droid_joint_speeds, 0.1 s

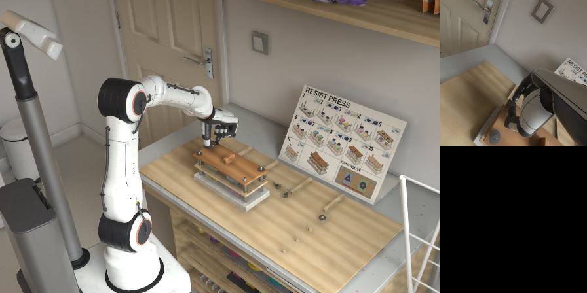R joints -30 8 116 -20 23 19, 566 305 126, -1 5 -100, 95 32 0, 6, tips 25 47 155, 25 84 157, 9 64 89, -14 61 79, -31 60 72. Torso joints 495. Base. Camera -289 -1033 1185, 45 69 -56, 82 -58 -5

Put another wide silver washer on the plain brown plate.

[0.00, 0.02, 0.03, -0.03, -0.06, 0.06, 1.00, 0.000, 0.000, 0.000, 0.000, 0.000, 0.000, 0.000, 0.000, 0.000, 0.000, 0.000, 0.000, 0.000, 0.000, 0.000, 0.000, 0.000, 0.000, 0.00]
